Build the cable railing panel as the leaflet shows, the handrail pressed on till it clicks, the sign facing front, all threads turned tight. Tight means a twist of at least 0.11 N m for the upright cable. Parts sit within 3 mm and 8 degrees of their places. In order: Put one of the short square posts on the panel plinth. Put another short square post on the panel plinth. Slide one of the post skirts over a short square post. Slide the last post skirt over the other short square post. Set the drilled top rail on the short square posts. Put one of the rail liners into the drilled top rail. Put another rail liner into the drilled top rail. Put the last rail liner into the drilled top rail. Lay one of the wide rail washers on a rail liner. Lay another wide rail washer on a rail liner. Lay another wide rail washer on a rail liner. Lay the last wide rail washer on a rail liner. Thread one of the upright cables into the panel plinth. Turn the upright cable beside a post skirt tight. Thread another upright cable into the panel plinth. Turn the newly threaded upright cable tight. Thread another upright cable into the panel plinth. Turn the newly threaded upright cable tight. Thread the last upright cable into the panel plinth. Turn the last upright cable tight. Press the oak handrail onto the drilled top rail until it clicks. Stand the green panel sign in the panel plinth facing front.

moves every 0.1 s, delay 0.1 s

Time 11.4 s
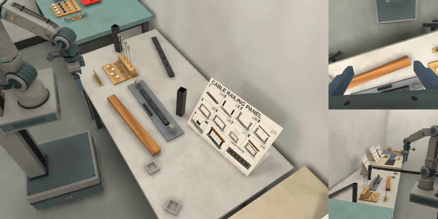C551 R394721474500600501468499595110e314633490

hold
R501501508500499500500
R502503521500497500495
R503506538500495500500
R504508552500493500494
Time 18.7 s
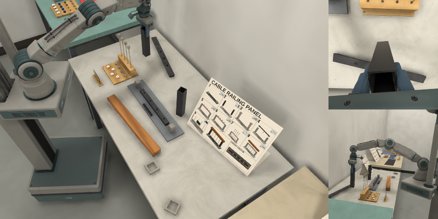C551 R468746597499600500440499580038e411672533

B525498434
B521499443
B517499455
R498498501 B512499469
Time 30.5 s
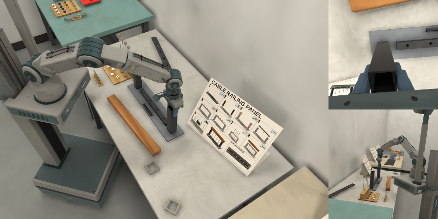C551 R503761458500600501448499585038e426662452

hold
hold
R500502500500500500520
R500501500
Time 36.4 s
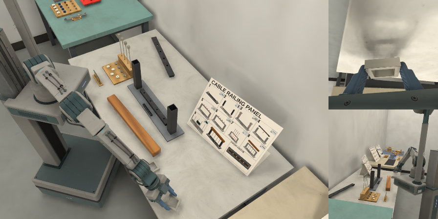C551 R503792359557577472544500590057e411694411

R501455539501489502500
R502456545501487502500
R502458549501487502500
R502461551501489502500
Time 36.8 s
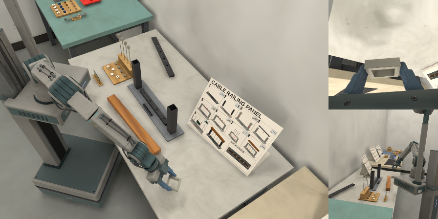C551 R503774375559579481529500596057e406676413

R502463553501490502500
R503466555501489502500
R503467556501488502500
R503469557501485502500
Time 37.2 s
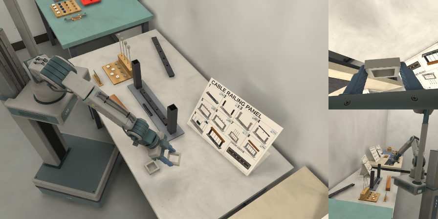C551 R503759397559580491515500599057e402660421

R503470558500482503500
R503471558500478503500
R503472560500476504500e490493499
R502476560500477504500
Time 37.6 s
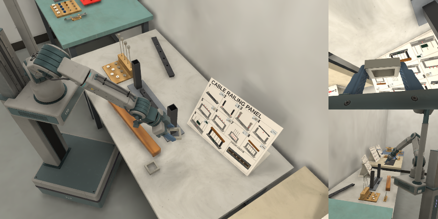C551 R504747421556583507487501599057e398651426

R502481561500480503500
R501491562500482503500
R500501559500483503500
R499507547500485502500
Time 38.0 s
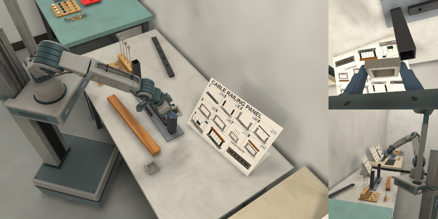C551 R503741446548585521460500592057e398649428

R498509532499488501500
R498505516
R500502506500498500500
R500500500
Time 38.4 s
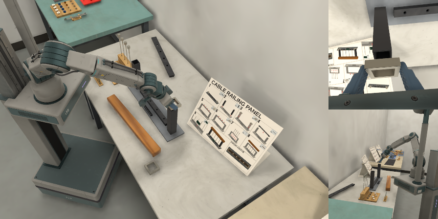C551 R503744458543586526448500585057e402650430

hold
hold
R500502500
R501504500
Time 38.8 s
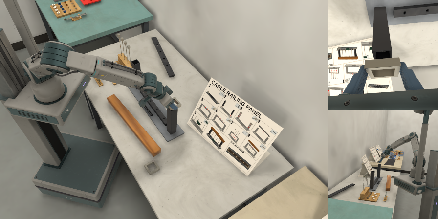C551 R503744458543586527448500585057e402650430

R501506500
R500506500
R500506501
R500505500
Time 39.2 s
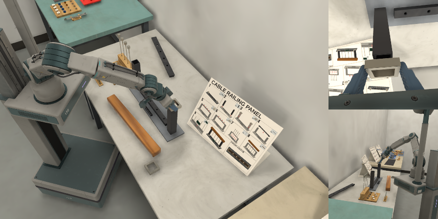C551 R503746458543586527448500585057e403651430

R500505500
R499505499
R498503499
R497501498501500499500
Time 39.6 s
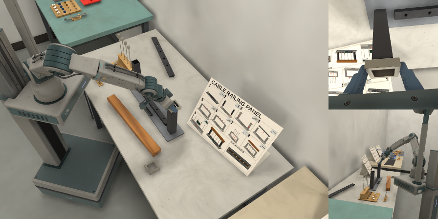C551 R503749458543586527448500585057e404652429

R497501498502500496500
R498503499504500493500
R499504500505500492500
R499504500504500494500
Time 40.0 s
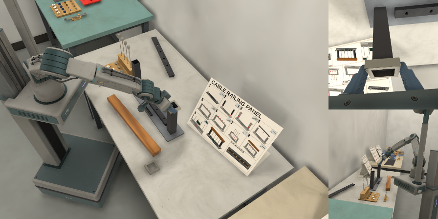C551 R502750457549582530448500585057e402654426

R500504500503500495500
R500504501502500496500
hold
R500500499501500499500
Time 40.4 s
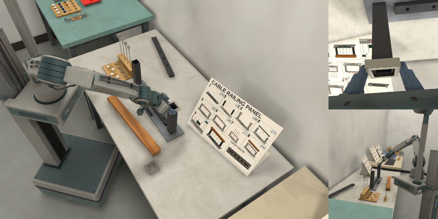C551 R502751457554578533448500585057e399657420

hold
hold
R500508501
R500519501
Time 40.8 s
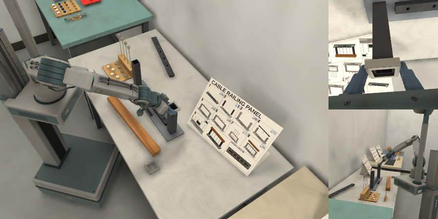C551 R502752457554577534448500585057e399658419

R501532500
R500540500
R500544500
R500545500
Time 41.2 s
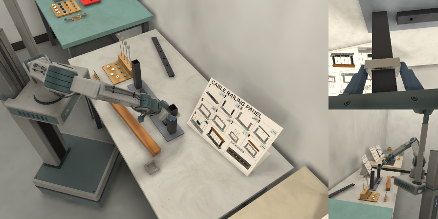C551 R502766457554577534448499585057e404665418

R499546500
R499546500
R499545500
R500543500
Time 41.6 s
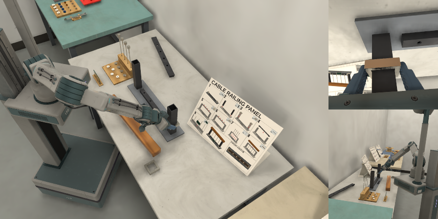C551 R502785457554577534448499585057e410678416

R500533500
R500522500
R499514500
R499510500
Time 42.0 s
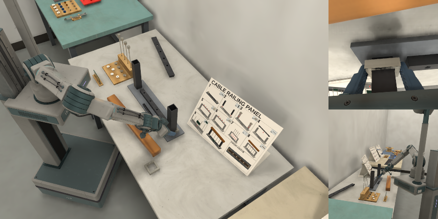C551 R502797457554577534448500585057e414689415

R499505500
hold
hold
R500502500500500501510
R500501500500500501508
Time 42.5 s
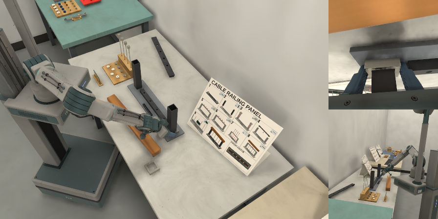C551 R502799457555577534448500585057e414690415

R500500499500500500500
hold
hold
hold
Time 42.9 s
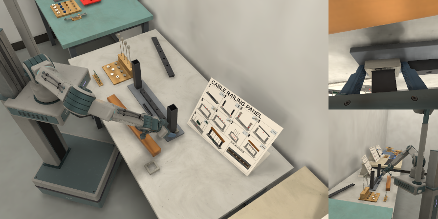C551 R502799457554577533448500585065e414690415

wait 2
R493489496
R484478490
R475467479
R470465468500499500506
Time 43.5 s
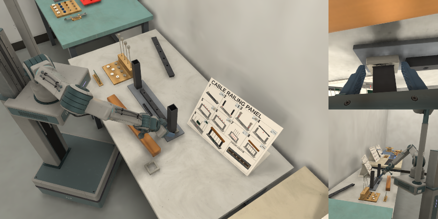C551 R499795455554577533448500585065e411686413

R470472455
R473483444500499500506
R476495438
R478503437500499500506
